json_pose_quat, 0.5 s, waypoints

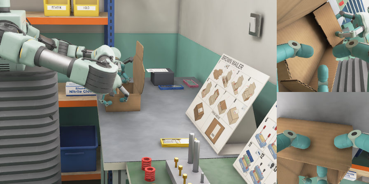R 465 -10 799, 27 38 -89, -82 58 0, 43, tips 0 -30 132, 26 12 131, -28 14 132. L 515 181 843, 1 -95 -32, -1 -32 95, 33, tips 0 25 132, 21 -12 133, -21 -12 132. Base. Camera 214 -1596 1288, 21 94 -27, 98 -21 2
{"right": {"position": [0.465, -0.010, 0.799], "rotation": [0.213, -0.446, 0.862, 0.108], "gripper": 0.043, "thumb": [0.000, -0.030, 0.132], "index": [0.026, 0.012, 0.131], "middle": [-0.028, 0.014, 0.132]}, "left": {"position": [0.515, 0.181, 0.843], "rotation": [0.585, 0.811, 0.001, 0.007], "gripper": 0.033, "thumb": [0.000, 0.025, 0.132], "index": [0.021, -0.012, 0.133], "middle": [-0.021, -0.012, 0.132]}, "base": [0.000, 0.000, 0.000]}

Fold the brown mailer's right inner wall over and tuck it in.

{"right": {"position": [0.465, -0.011, 0.790], "rotation": [0.199, -0.441, 0.873, 0.063], "gripper": 0.037, "thumb": [0.000, -0.024, 0.133], "index": [0.021, 0.012, 0.132], "middle": [-0.026, 0.016, 0.133]}, "left": {"position": [0.515, 0.180, 0.835], "rotation": [0.588, 0.809, 0.004, 0.001], "gripper": 0.039, "index": [0.023, -0.020, 0.134], "middle": [-0.021, -0.016, 0.133]}, "base": [0.000, 0.000, -0.001]}
